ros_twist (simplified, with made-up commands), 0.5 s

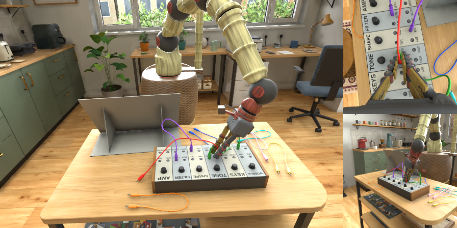R 636 168 88, -7 -43 -90, -99 13 1, 10. Base. Camera 1210 -8 576, -88 1 -48, 3 100 -4

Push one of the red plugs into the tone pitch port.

twist: {linear: {x: 0.000, y: 0.002, z: 0.016}, angular: {x: 0.00, y: 0.00, z: 0.00}}
gripper: {position: 0.001}
cmd_vel: {linear: {x: 0.000, y: 0.000}, angular: {z: 0.000}}
